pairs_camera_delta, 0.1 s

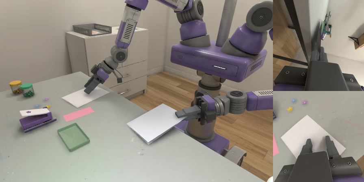R -233 -13 840, -69 70 19, -23 -45 86, 42. L 154 90 628, -97 22 -12, -13 -86 -49, 5. Camera 1151, 1 -89 -47

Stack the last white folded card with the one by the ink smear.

R: position x=+1 y=+3 z=+2 rotation rx=+0.1 ry=+0.1 rz=-0.3 | L: position x=-1 y=-28 z=-15 grip=-5
